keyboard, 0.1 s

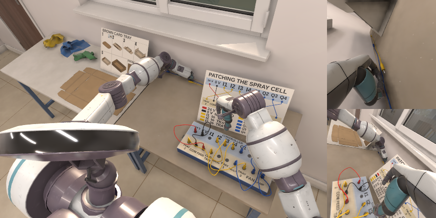R 154 856 588, -6 100 -4, -21 3 98, 49, tips 21 11 154, 21 105 155, 9 55 93. L 21 1079 1115, 26 83 49, -88 0 47, 0, tips 24 -48 133, 28 -64 134, 8 -55 79. Base. Camera 1084, -11 78 62, 99 14 0

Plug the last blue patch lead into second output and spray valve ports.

L> a2 r1 s3
